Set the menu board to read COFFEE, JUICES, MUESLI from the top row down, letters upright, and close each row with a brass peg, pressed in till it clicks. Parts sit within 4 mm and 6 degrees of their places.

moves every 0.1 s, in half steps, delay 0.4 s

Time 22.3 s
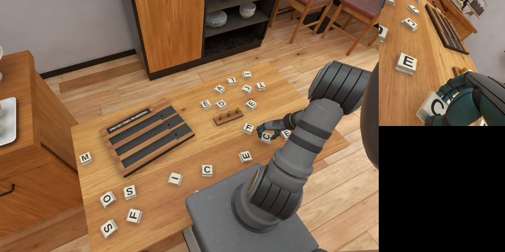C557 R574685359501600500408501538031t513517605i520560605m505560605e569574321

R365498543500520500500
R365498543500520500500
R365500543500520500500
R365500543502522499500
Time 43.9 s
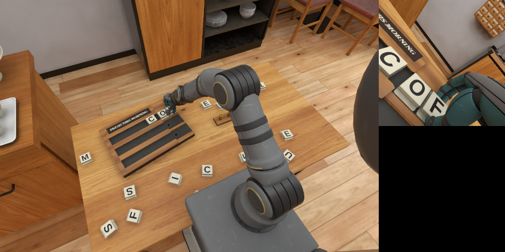C557 R475690400500600501444499583031t513516604i520560605m505560605e522587334

R471500480t500499500i500501500m500501500
R484500488t500499500i500502500
Rt501498500i500502500m500502500
Rt501497500i500502500m500502500
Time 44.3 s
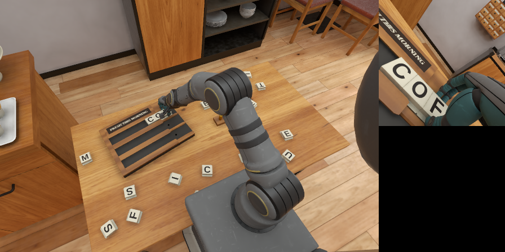C557 R469690395500600501444499583031t513516604i520560605m505560605e517587331

Rt501494500i500505500m500506500
Rt502493500i500506500m500506500
Rt502492500i500506500
Ri501507500m500504500
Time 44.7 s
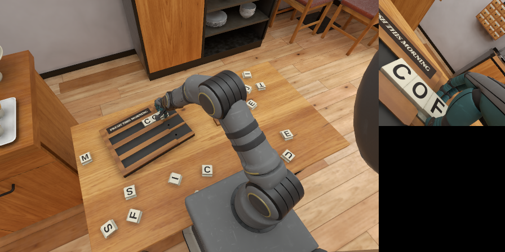C557 R466690393500600501444499583034t512516604i520562605m505563606e514586328

R500496500t502489500i501508500m500505500
R502484499t502489500i500503500m500504500
R500474487500496500500t501490500i500499500
R496472468500492500500t499500500m500499500
R490480436500486500500t499505500
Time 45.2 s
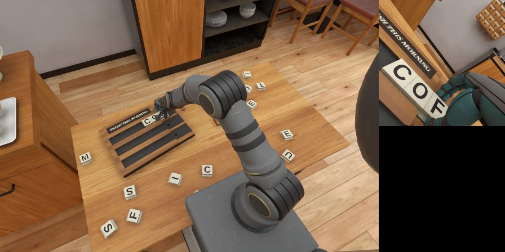C557 R466690393500600501444499583041t512514604i520567605m505567605e514586328

R484488404500480500500
R481494382500476500500
R479498370500474500500
R479500368498474501500
